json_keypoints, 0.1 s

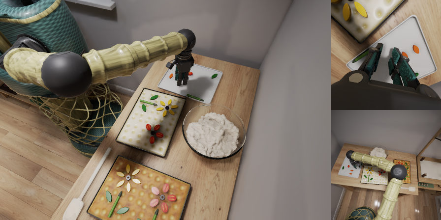R 741 -33 82, -3 -2 -100, -43 90 0, 27. Camera 836 -698 802, -15 54 -83, 98 22 -4
{"arm": {"points": [745.3, -31.2, 201.8, 751.3, -54.4, 81.9, 731.2, -12.2, 81.9]}}

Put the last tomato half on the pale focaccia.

{"arm": {"points": [761.0, 25.6, 199.6, 760.9, 1.5, 79.7, 747.4, 46.3, 79.8]}}
